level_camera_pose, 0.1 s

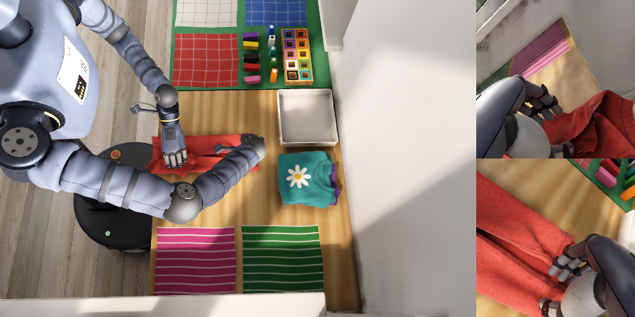R 35 1187 482, -1 98 -21, 1 21 98, 29, tips 15 25 124, 21 69 125, 4 69 125, -13 69 121, -27 72 109. L -213 1185 473, 2 98 -20, -11 20 97, 36, tips 15 -21 124, 21 -73 125, 4 -72 125, -12 -72 122, -28 -74 109. Base. Camera 1985, 1 93 37, 100 -1 0
R509797370499598479501521598029t500500500i500500500m500500500r500500500l500500500 L447796368502598480489520597036t500500500i500500500m500500500r500500500l500500500 B500500500

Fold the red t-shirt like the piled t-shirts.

R509794370497599485506515599025t500506499i500498500m500499500r500495500l500495500 L448796367501600490489510599037i499500500m500499500
